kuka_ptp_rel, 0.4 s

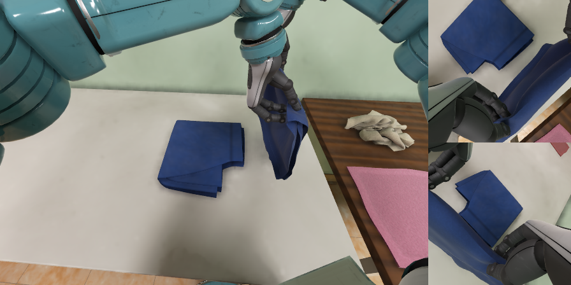R joints 117 40 -85 67 97 -101 -43, 569 -316 1081, -9 -50 -86, 30 81 -50, 2, tips 18 40 123, 22 57 125, 3 57 125. L joints 120 -17 -88 60 120 -77 148, 403 -253 1079, -30 -80 -52, -18 -49 86, 2, tips 12 -38 124, 24 -53 124, 5 -57 126. Torso joints 241. Base. Head -16 48. Camera 171 -22 1293, 64 -18 -74, -28 -96 0

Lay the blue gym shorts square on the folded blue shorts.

R: PTP_REL {A1 -2.83, A2 0.97, A3 -0.09, A4 2.73, A5 -1.04, A6 2.70, A7 1.28}
R: GRIP(0.0)
L: PTP_REL {A1 -2.58, A2 1.51, A3 -1.65, A4 3.50, A5 -1.92, A6 2.65, A7 0.79}
L: GRIP(0.0)
